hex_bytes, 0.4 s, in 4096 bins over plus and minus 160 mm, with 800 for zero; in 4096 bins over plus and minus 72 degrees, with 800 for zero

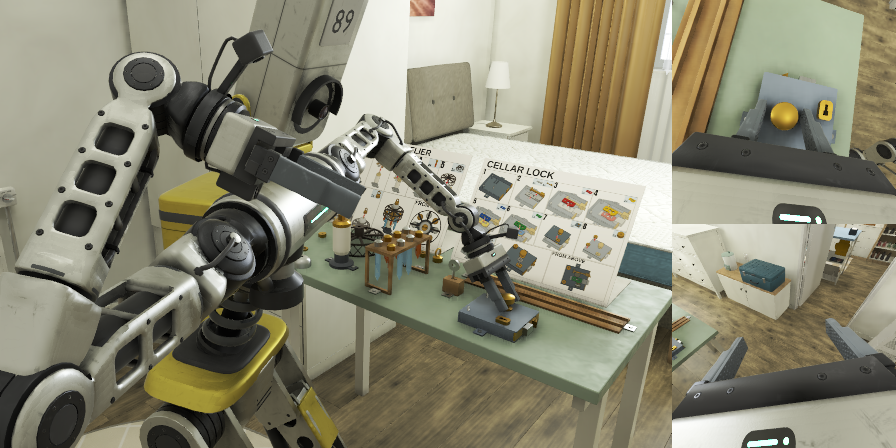R 11 161 514, 89 42 -17, -8 -22 -97, 110. L 384 606 1153, 45 80 -40, -66 0 -75, 48. Base. Camera 652, 0 34 94, 100 0 0

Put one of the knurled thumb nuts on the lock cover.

8008008008008008000008A98047178008008008F9800800800
